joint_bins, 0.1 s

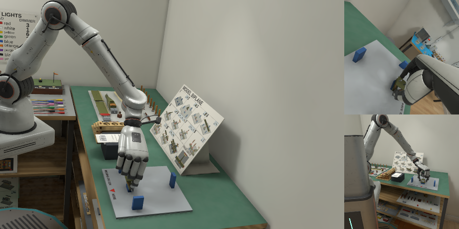R joints 59 24 113 -72 53 87, 226 -534 54, -14 5 -99, -50 -87 3, 27, tips 22 33 177, 22 101 178, 9 62 105, -14 59 92, -30 57 83. Torso joints 485. Base. Camera -599 -1291 793, 74 56 -38, 64 -75 16

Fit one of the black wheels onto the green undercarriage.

128 128 127 128 128 127 50 128 128 128 128 128 128 128 128 128 128 128 128 128 128 128 128 128 128 128
